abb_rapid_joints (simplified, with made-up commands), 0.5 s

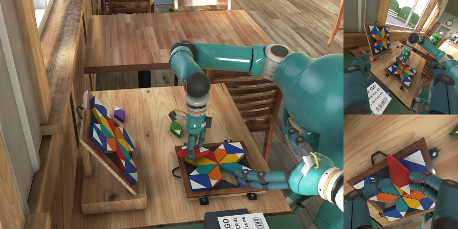R joints 117 55 -66 107 -83 97 29, 482 -82 53, -1 0 -100, -65 -76 0, 33, tips 0 -26 130, 12 24 131, -12 24 131. L joints 67 60 27 99 121 -91 84, 490 251 297, 20 -96 -21, -90 -26 35, 126, tips 0 75 145, 12 -74 147, -12 -74 147. Torso joints 319. Base. Camera 919 747 801, -33 -77 -55, -92 39 1
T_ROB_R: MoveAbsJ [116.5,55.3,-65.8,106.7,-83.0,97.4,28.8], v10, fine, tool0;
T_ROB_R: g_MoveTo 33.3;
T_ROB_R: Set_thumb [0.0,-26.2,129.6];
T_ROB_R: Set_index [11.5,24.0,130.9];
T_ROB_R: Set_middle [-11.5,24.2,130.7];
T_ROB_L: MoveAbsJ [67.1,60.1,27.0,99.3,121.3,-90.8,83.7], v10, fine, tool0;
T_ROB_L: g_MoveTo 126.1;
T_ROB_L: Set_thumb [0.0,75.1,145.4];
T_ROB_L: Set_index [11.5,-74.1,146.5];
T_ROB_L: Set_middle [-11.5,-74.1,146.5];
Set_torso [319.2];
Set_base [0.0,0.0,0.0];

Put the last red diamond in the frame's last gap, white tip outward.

T_ROB_R: MoveAbsJ [120.4,42.8,-68.0,102.5,-78.4,95.4,86.1], v200, fine, tool0;
T_ROB_R: g_MoveTo 18.6;
T_ROB_R: Set_thumb [0.0,-20.5,127.4];
T_ROB_R: Set_index [11.5,19.0,129.3];
T_ROB_R: Set_middle [-11.5,20.0,129.2];
Set_base [-0.2,-0.1,0.0];
